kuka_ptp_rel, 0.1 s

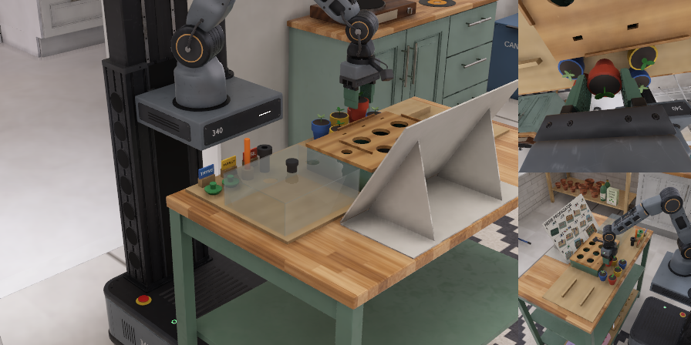R joints -27 25 107 -1 49 28, 450 176 119, 0 0 -100, 0 -100 0, 48. Torso joints 502. Camera 1665 -1309 833, -66 62 -43, 69 73 -1

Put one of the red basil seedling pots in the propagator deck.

PTP_REL {A1 0.35, A2 0.43, A3 -3.31, A4 0.03, A5 2.92, A6 -0.41}
GRIP(38.4)
